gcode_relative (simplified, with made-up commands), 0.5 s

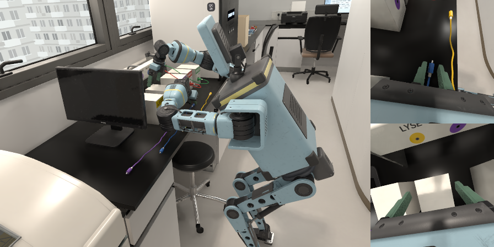R 671 -139 1025, 34 1 -94, 0 -100 -1, 110. L 462 -219 880, -4 -66 -75, -100 6 0, 27. Base. Camera -68 1191 1504, 34 -82 -45, -93 -36 -6

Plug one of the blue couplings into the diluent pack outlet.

T1 G91 G1 X0.0 Y0.0 Z0.0 A0.0 B0.0 C0.0 S110.0
T2 G91 G1 X-0.5 Y-0.8 Z-12.7
